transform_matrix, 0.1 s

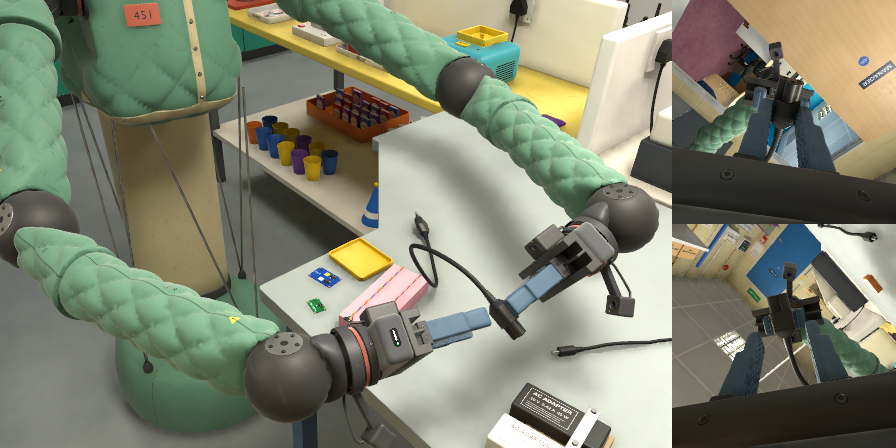R 1053 75 168, 13 99 0, -53 7 -85, 40. L 1056 132 172, 16 -97 -18, 52 -7 85, 23. Camera 1412 -287 639, -72 39 -57, 48 88 0
right matrix: 0.837 -0.530 0.132 1.053 -0.114 0.067 0.991 0.075 -0.535 -0.845 -0.004 0.168; gripper: 0.040
left matrix: 0.837 0.525 0.156 1.056 0.228 -0.074 -0.971 0.132 -0.498 0.848 -0.181 0.172; gripper: 0.023

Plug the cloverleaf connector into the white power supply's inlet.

right matrix: 0.838 -0.530 0.132 1.053 -0.114 0.067 0.991 0.074 -0.534 -0.845 -0.004 0.169
left matrix: 0.837 0.525 0.156 1.056 0.228 -0.073 -0.971 0.129 -0.498 0.848 -0.181 0.172; gripper: 0.000
